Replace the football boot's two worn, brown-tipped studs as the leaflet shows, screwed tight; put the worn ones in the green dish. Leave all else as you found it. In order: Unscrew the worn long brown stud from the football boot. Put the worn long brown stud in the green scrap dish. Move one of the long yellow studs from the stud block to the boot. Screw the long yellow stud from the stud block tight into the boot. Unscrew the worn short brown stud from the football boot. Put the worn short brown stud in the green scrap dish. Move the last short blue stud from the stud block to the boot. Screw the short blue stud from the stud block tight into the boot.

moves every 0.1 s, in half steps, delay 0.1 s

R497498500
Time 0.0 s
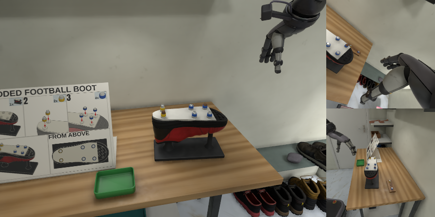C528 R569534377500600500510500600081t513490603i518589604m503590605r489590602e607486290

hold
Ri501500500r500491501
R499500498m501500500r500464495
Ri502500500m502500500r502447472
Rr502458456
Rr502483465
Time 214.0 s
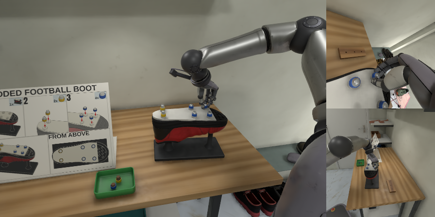C528 R538581413500600499587500550011t512528604i520550605m505551605r491536547e586514382

R499498498503580500500
Rt503511496
R499498498
R499498498500502500500
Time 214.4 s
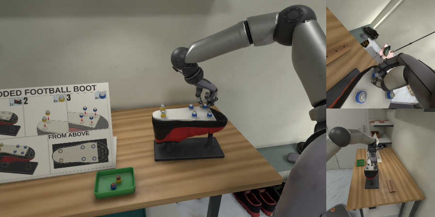C528 R538581413500600500599500517011t512528604i520550605m505551605r491536547e577511378

Rt502507498i500497499m500495499
hold
R499498498500498500500t502505499m500496499
R499498498500496500500t500502500i499499500m500499499e497492492
R499498498500490500500t500499500i499501500m500501499e495486486
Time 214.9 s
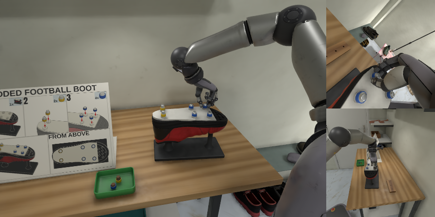C528 R538581413500600500599500517011t512527604i520551605m505551606r491536547e577511378

R499498498500474500500t500499500i500502500m500502500e500478480
R499500498500454500500t500497500i500503500m500503500
R499498498500422500500
R500498497500394500500t500499500e574486495
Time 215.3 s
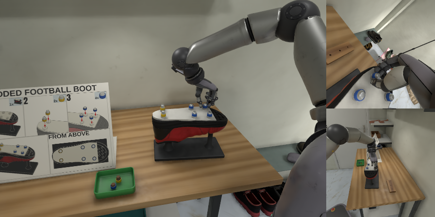C528 R538581414500600500595500531016t512525604i520553605m505554605r491536547e577508375

R501498494500376500500t500499500i500502500m500502500r500499503
R501498494500370500500t501499500r500499504e618506505
R499498496500368500500i500502500r500499504
R499498496500368500500t501499500r500499504
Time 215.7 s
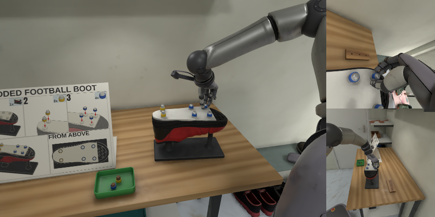C528 R538581413500600500553500585020t512524604i520555605m505556605r491535550e592506374

R499498496500368500500t500499500r500499504e643576518
R498498494501368502500e648636535
R498500497501368502500e633684541
R499500498501368502500r500500501e599688529
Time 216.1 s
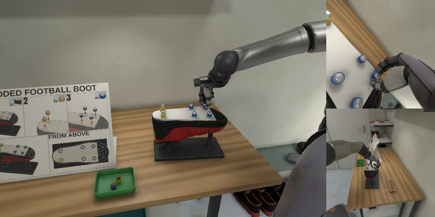C528 R538581413500600499474501596022t513523604i520556605m505556605r491534554e617518377

R503500500500368500500e556650515
R504500502502368499500
R504500502503370500500e500534507
R501498502501370502500
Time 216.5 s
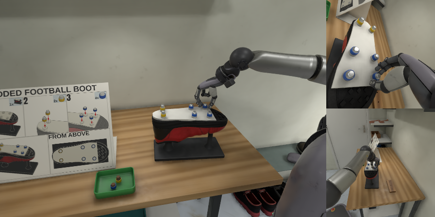C528 R538581413501600499412501547022t513523604i520557605m505556605r491534555e629545381

R500498500500370503500
R497496500500368503500
R496496498500366503500
R496498498500366503500
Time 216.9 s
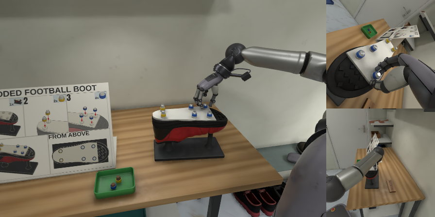C528 R539581413501600500405501470022t513523604i520556605m505556605r491534555e623541385

R496498498501366502500
R496498498501372502500
R496498498498408501500
hold
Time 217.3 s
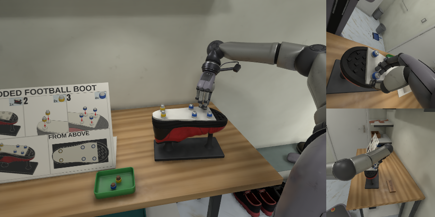C528 R538581414500600501457500410022t513523604i520556605m505556605r491534555e603535391

R500498497500484500500
hold
R500498497502500499500
Rt500502500i500497500m500496500
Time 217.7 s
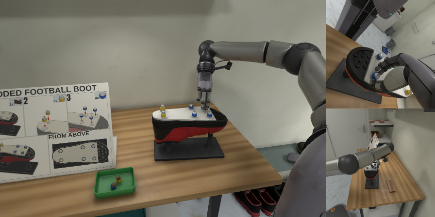C528 R538581413499600499477499403022t513523604i520557605m505556605r491534555e598534391

Rt500504500i500495500m500495500
Rm500495500
Rt500503500i500495500m500495500
Rt500503500m500499500
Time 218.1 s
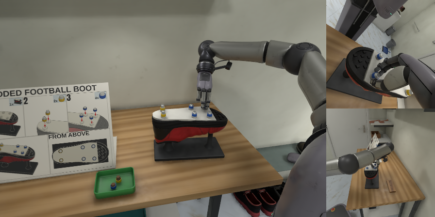C528 R538581413500600500477500403015t513525604i520553605m505552606r491534555e598534391

Rt500501500i500499500m500498499
Rt501507498i499497499m500496498r500500499
Rt501509497i499496498m500495497r500500497
R502498499500502500500
R500498497500516500500t501509498i499494498m500494498r500500498
R500498497500534500500r500500498
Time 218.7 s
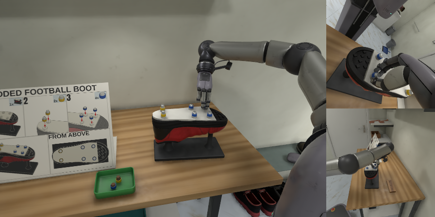C528 R538581413500600500476500403012t513527604i520551605m505551605r491534553e598534391

R500498497500566500500r500500498
R502498499500596500500i500495499r500500498
R502500499500614500500t501510496m500493497r500500498e604526475
R500500497500620500500t502511496i499494498m500492497r500501498
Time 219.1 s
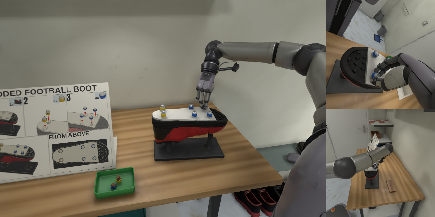C528 R538581413500600500444500417011t512527604i520551605m505551606r491534551e607535390

R500500497500622500500t502512496i498493497m499491496r500501498
R499498496501624502500r500501498
R499498496501624502500
R498498497501622502500i499493498r500501499
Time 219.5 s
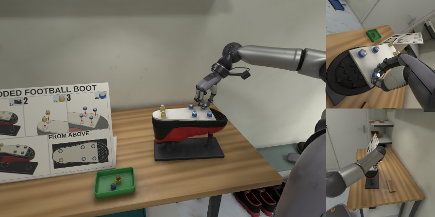C528 R538581413501600500403501477011t512528604i520551605m505551606r491535548e624541384

R498498497501622502500e526532488
R498498497501622502500
R499498498501624502500
R498498497501624502500
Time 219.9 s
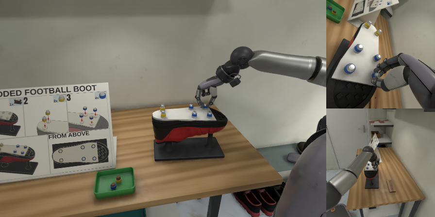C528 R538581413501600499413501549010t511528604i520550605m505551605r491536547e629546381

R496498498503624500500e440426517
R497498500503622500500
R497498500502622499500t504512496
R497498500502624499500
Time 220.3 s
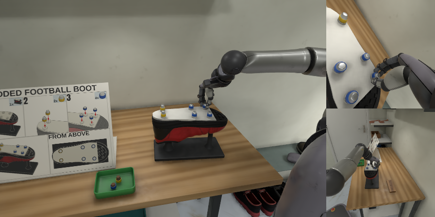C528 R538581413500600499471501596010t512528604i520550605m505551605r491536547e621535384

R497498500502624499500
R497498500502622499500
R499498498502622499500
R499500498500622497500e387450479
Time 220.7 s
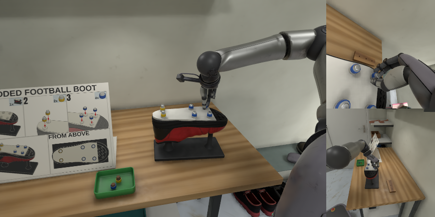C528 R538581413499600499544501590010t512527604i520550605m505550605r491536547e602521385

R499500498500622497500e384442461
R499498498502618499500e387446452
R497496500503584500500e421468464
R497496500501544502500t506511497i498495498m500493497
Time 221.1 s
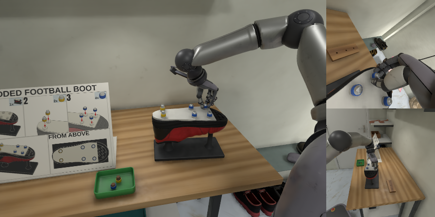C528 R538581413500600500593500535010t510528604i520549605m505550605r491536547e582512380

R499498498t508512497
Rt507513496m500491496
hold
Rt506511497i499496499m500493497
R498498497500496500500t502504499i500498499m500497499
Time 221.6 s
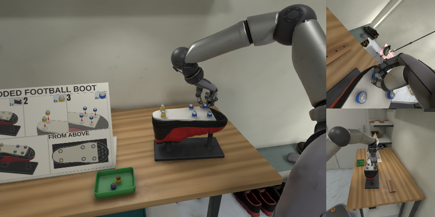C528 R538581414500600500599500517010t511528604i520549605m505551606r491536547e577511378

R498498497500492500500t500499500i500501500m500501500e494490489
R498498497500476500500t500498500i500502500m500502500e496480481
R499498496500458500500t500497500i500503500m500503500
R499496496500430500500t500496500i500503500m500503500
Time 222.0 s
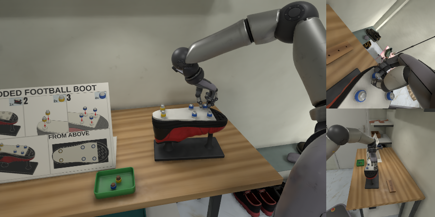C528 R538581413500600500597500526014t510526604i520552605m505553606r491536547e576509376

R500498497500404500500t500497500e565486497
R500498497502388499500i500502500m500502500r500500501
R499498496500382500500t501499500i500502500r500499504e600502503
R499496496500382500500t502499500i500502500m500501499r500498505
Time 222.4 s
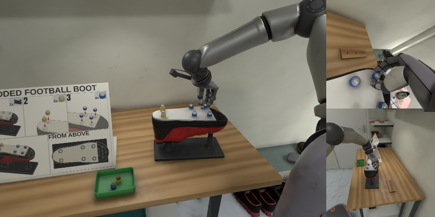C528 R538581413500600500566500575020t510523604i520555605m505556606r491536548e586506374

R501498494500382500500r500498506e619526506
R501498494501380502500
R501498494501380502500r500500503e633584521
R499498496500380500500e633638535
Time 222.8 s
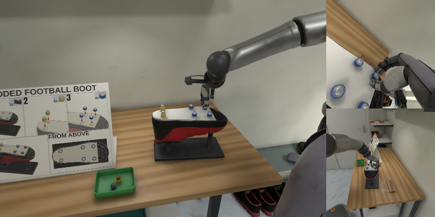C528 R538581413500600499498501600022t512522604i520556605m505557605r491534554e606509375

R498500497500380500500e615680541
R500500500500382500500e584678530
R504500502503382500500e552644513
R506498501503382500500
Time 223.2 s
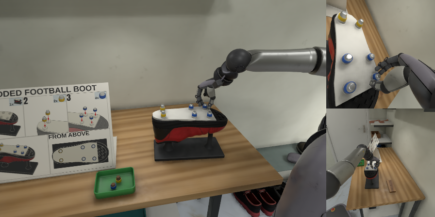C528 R538581412500600499431501573022t512522604i520556605m505557605r491534555e626536381

R504498502501384502500
R501496502501416502500
R498498501501456502500
hold
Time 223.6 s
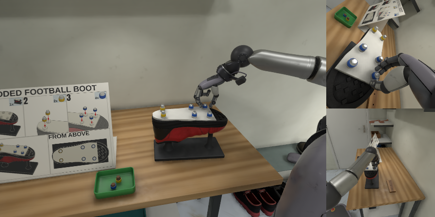C528 R538581413500600500402500518022t512522604i520556605m505557605r491534555e629546382

hold
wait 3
Rt500504500i500496500m500496500
hold
Ri500496500m501496500
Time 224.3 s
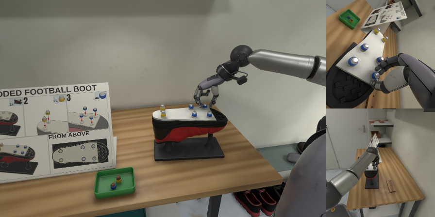C528 R538581413500600500401500517019t512524604i520554605m505555605r491534555e629545382

Rt500503500i500496500m501496500
Ri500498500m501500500
Rt500503501i500501500m500501500
Rt501503499i499497499m499497499
Rt502514495i498491497m499491496r500500498
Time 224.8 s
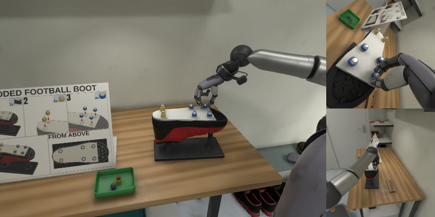C528 R538581413500600500401500517013t512527605i520552605m505553605r491534555e629545382

Rt503523490i498486495m499486494
Rt503525488i498485494m499486493r500500498
R499498498500518500500t502518492i498490496m500489495r500500498
R499498498500558500500t501516494i498492497m500491496r500500498
R498500497500594500500r500500498e506508498
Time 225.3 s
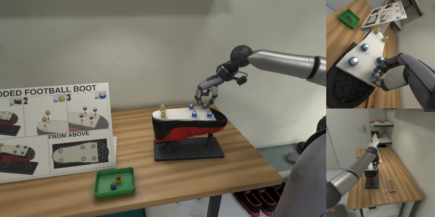C528 R538581413500600500402500520009t513529603i521549605m505551605r491534553e629546382

R498498497500614500500r500500498
R497500500500622500500
R497498500501624502500t507519492i497491496m499487494r500501498
R497498500503624500500t510519492i497492497r500501498
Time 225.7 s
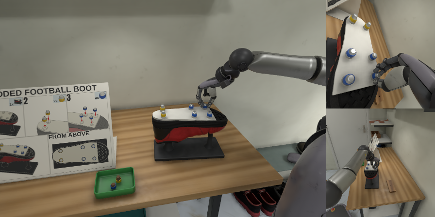C528 R538581413501600499432501573008t507530603i521548604m505553605r491534550e628543382

R498500501503622500500t511522490i497491496m500485493r500501498
R501498502502604499500t512523489m500484492r500501498
R503498500500566500500t514523489
R503498500500530500500t517522490m499483492r500501499
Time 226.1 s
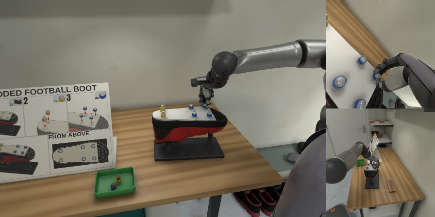C528 R537581413500600500497500600006t503531602i520546604m505553605r491535548e614528384

R504500499
Rt517521491i498491497m500481491
Rt517522490m498480490
R500500500500500500500
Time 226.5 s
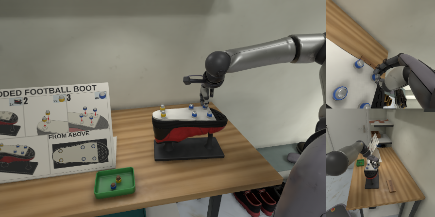C528 R537580413500600501510499600004t505533601i520545604m504553606r491536547e610525385

Ri497490495m500481490
Rt512520491i497491496m496482491
Rt501520491m496486494
Rt498518491m500487494
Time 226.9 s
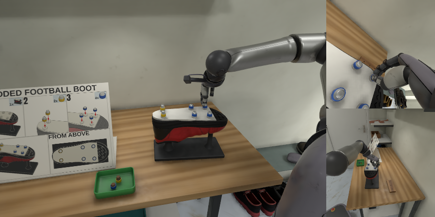C528 R537579413499600502510498599000t519535602i518543603m505550605r491536547e610525384

R503504488i499490495
Rt496513493
Ri499489495
R499506488497496500500t496507496i499492497m499492496r500499501
